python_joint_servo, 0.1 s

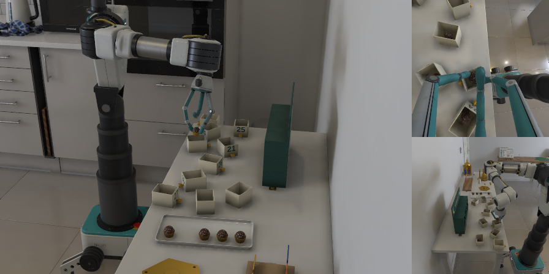R joints 93 24 -105 131 96 -97 -35, 337 -84 78, -16 -38 -91, -81 58 -10, 41, tips 0 -35 200, 3 2 198, 37 -21 137. Torso joints 355. Base. Camera 552 -1851 879, -9 90 -42, 100 10 0
arm.servo_j([1.617, 0.413, -1.836, 2.284, 1.677, -1.698, -0.616])
arm.gripper.move(0.041)
arm.move_thumb(0.000, -0.035, 0.200)
arm.move_index(0.003, 0.002, 0.198)
arm.move_middle(0.037, -0.021, 0.137)
torso.move(0.355)
base.move(0.000, 0.000, 0.000)

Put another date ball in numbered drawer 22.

arm.servo_j([1.604, 0.412, -1.848, 2.280, 1.656, -1.691, -0.617])
arm.gripper.move(0.038)
arm.move_thumb(0.000, -0.029, 0.199)
arm.move_index(0.001, -0.005, 0.196)
